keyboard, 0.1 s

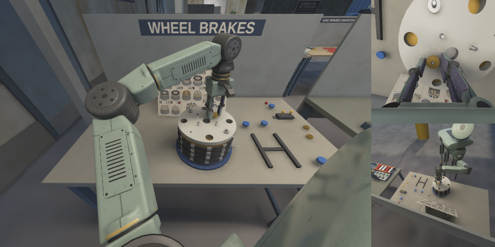R 122 327 462, 0 100 0, -95 0 -32, 35. Base. Head -34 40. Camera 508, 0 64 77, 100 0 0

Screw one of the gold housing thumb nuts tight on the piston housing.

> e7 x18
